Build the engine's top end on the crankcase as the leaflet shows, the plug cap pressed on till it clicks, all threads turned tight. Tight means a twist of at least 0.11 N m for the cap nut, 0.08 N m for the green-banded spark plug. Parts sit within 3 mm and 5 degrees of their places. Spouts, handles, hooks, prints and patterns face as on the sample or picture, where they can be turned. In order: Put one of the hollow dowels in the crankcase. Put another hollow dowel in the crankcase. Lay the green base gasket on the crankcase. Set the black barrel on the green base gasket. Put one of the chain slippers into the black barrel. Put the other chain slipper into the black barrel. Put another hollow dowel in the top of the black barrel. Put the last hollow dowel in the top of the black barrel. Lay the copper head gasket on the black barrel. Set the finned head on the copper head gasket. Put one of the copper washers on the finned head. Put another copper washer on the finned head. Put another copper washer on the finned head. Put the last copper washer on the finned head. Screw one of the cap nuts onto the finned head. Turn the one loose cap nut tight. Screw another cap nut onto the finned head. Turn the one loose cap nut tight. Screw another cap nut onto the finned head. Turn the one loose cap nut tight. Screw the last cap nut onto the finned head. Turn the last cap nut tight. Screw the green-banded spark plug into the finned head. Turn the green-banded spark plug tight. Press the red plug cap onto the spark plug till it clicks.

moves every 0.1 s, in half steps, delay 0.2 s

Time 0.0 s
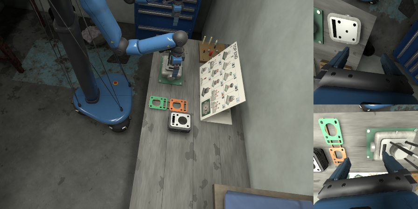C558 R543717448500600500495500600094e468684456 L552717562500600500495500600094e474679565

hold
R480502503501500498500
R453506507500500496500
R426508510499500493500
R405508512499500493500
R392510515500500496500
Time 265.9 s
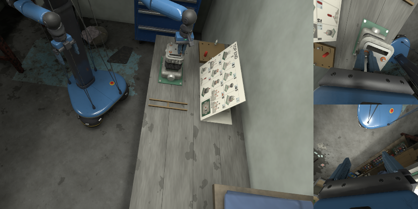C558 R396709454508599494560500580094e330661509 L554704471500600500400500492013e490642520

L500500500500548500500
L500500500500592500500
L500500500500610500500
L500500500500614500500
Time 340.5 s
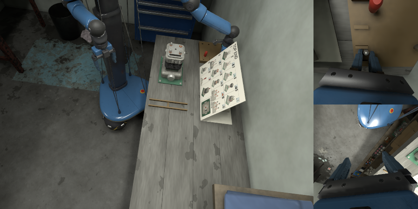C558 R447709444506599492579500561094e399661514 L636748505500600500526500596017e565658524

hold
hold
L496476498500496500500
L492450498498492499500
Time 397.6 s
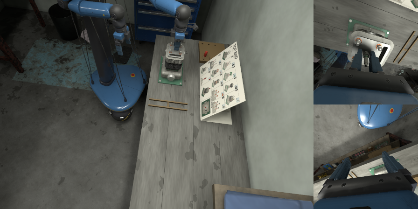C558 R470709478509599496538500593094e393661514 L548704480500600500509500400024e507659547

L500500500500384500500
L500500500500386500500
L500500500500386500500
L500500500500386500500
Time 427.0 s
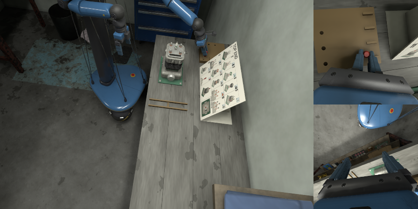C558 R470709478509599496538500593094e393661514 L610744511546587481462500407018e523660563

L447430472501506498500
L435430465501508498500
L430434462501508498500
L430436462500506500500
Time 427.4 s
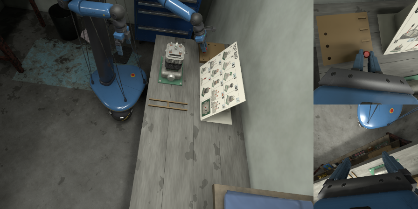C558 R470709478509599496538500593094e393661514 L603731508546586480459500409018e513665567

L430438460500506500500
L429438459500508500500
L428436461500508500500
L430434462500506500500
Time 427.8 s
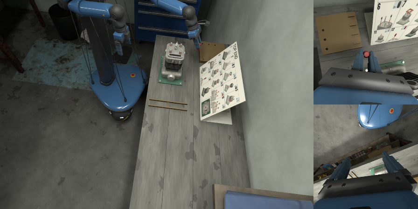C558 R470709478509599496538500593094e393661514 L588717500546586477455501411018e504669569

L430434462500506500500
L430434462500508500500
L431434463500508500500
L431436463502508501500
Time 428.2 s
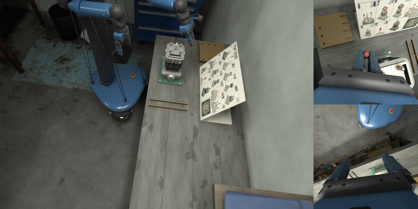C558 R470709478509599496538500593094e393661514 L572702492545586475450501414018e498671568

L433442464501508503500
L444458470499508502500
L456474476499506502500
L468486483499506502500
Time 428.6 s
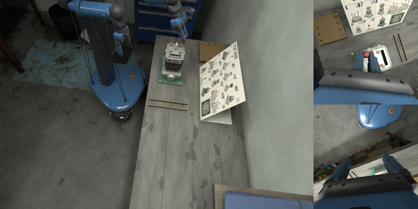C558 R470709478509599496538500593094e393661514 L556688484543586473445501417018e495670564

L479494489
L488498493499502502500
L491500495499502502500
hold
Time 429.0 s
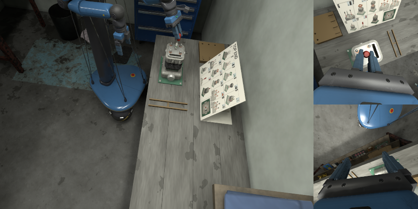C558 R470709478509599496538500593094e393661514 L549685480541586471441500419018e494670562

hold
hold
L500512500
L500522500
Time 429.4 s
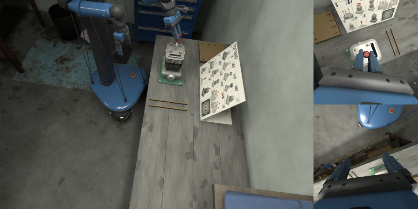C558 R470709478509599496538500593094e393661514 L547685480540586470440500420018e494670562

L500522500
L497518501
L497518501
L500518500
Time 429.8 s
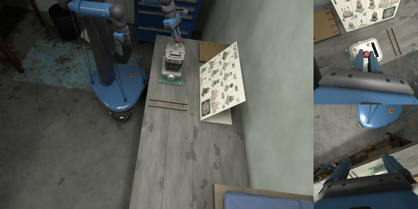C558 R470709478509599496538500593094e393661514 L547689480540586470440500420018e493670563

hold
hold
hold
L497506501
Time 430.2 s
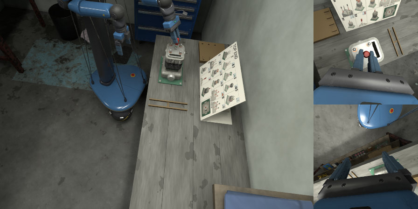C558 R470709478509599496538500593094e393661514 L547692480541586470441500420018e492671565

L497512501
L497516501
L497518501
L497518501
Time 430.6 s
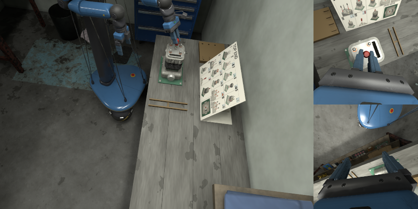C558 R470709478509599496538500593094e393661514 L547693480541586470441500420018e492671565

L497522501
hold
L498522499504502505500
hold
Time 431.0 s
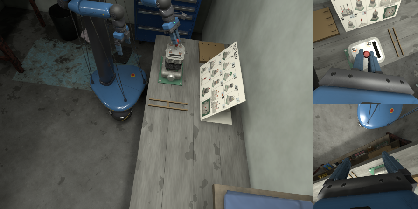C558 R470709478510599496538500593094e393660514 L548694480542585469441500419018e492671566

L497522501
L497520501503500504510
L497512501
L497506501
L497504501
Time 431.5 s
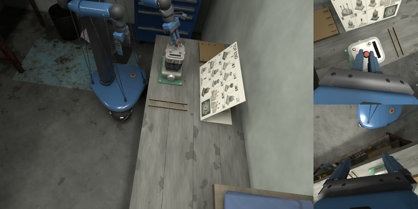C558 R470709478510599496538500593094e393660514 L548694480541586469441500419018e492671566

hold
hold
hold
hold
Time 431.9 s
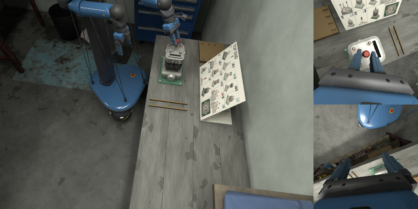C558 R470710478509599496538500593094e393661514 L547695480540587470440500420028e492671565

hold
hold
hold
L500478500
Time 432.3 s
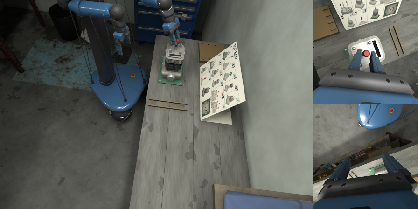C558 R470709478509599496538500593094e393661514 L547695480540587470440500420028e492671565

L497456501500500500532
L486448501
L471450503
L454456505
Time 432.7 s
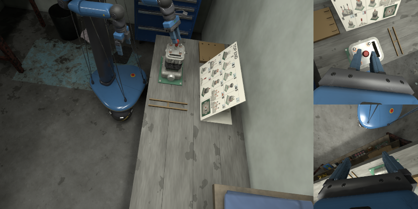C558 R470709478509599496538500593094e393661514 L547690480540587470440500420028e493670564

L444462506
L449470507
L459476505
L478488504
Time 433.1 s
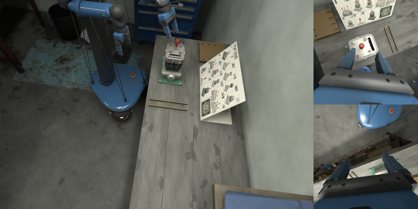C558 R470709478509599496538500593094e393661514 L538680481540587470440500420060e490670563

hold
L501500498
hold
L500500500
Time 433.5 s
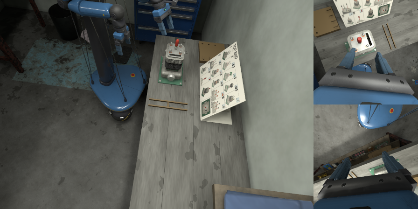C558 R470709478509599496538500593094e393661514 L532677482540587470441500420060e489670563

hold
hold
hold
hold
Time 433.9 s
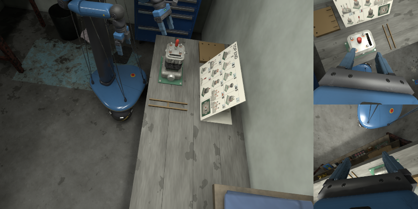C558 R470709478509599496538500593094e393661514 L532677482540587470441500420060e489670562

hold
hold
hold
hold
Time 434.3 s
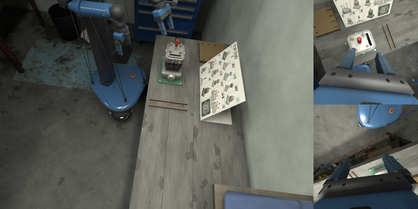C558 R470709478509599496538500593094e393661514 L532677482540587470441500420060e489670562

hold
hold
hold
hold
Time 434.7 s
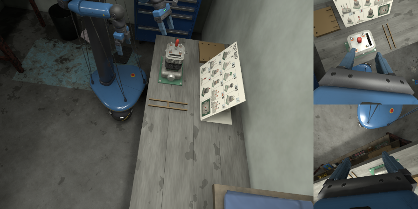C558 R470709478509599496538500593094e393661514 L532677482540587470440500420060e489670562

done
